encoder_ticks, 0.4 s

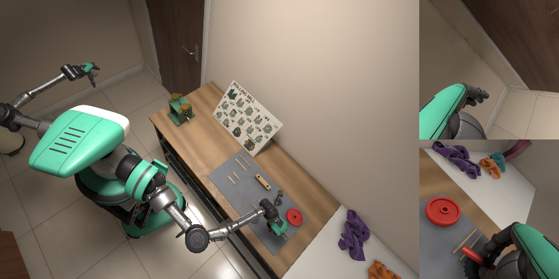R joints 121 115 -109 80 44 -77 67, 199 -812 114, 0 0 -100, -14 -99 0, 10, tips 14 32 124, 24 57 126, 6 57 125, -10 43 56, -22 42 51. L joints 77 116 -62 131 65 -63 55, 383 485 258, 18 11 -98, -85 -48 -21, 96, tips 15 12 123, 21 -106 124, 4 -106 125, -13 -107 122, -28 -104 102. Torso joints 309. Base. Camera -76 -492 1187, 43 17 -88, 50 -87 7
3426,3360,802,2953,2547,1168,2808,10,14,32,124,24,57,126,6,57,125,-10,43,56,-22,42,51,2920,3368,1341,3536,2790,1336,2671,96,15,12,123,21,-106,124,4,-106,125,-13,-107,122,-28,-104,102,309,0,0,2048

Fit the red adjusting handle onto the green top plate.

3420,3398,883,3197,2555,1017,2816,0,16,51,117,22,46,121,5,48,121,-10,43,56,-21,41,52,2920,3369,1340,3535,2791,1338,2670,96,15,12,123,21,-106,124,4,-106,125,-13,-107,122,-28,-104,102,309,0,0,2048
